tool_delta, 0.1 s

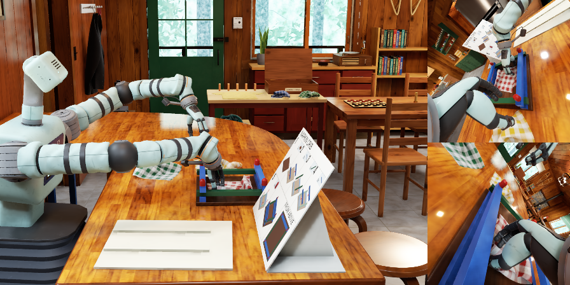R 12 599 1738, 13 99 -1, 30 -3 95, 29, tips 12 17 105, 18 62 105, 4 56 105. L -64 467 1937, 0 100 0, -69 0 73, 44, tips 12 -11 105, 18 -68 106, 3 -68 106. Base. Camera 1626, 0 24 97, 100 0 0

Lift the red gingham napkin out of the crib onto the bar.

R501499504501500500491t500505500i500496500m500494500 L500500500500500500501t500500500i500500500m500501500 B500500500
